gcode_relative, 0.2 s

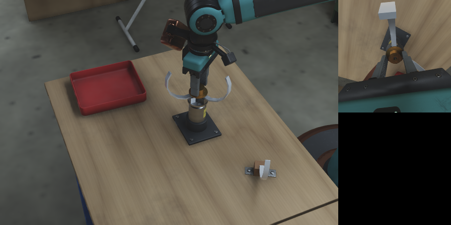R 591 -91 153, 0 0 -100, 69 73 1, 39. Camera 906 810 988, -18 -69 -70, -97 25 0

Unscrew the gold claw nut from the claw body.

G91 G1 X0.7 Y-0.4 Z-0.1 A0.0 B0.0 C-20.0 S38.9
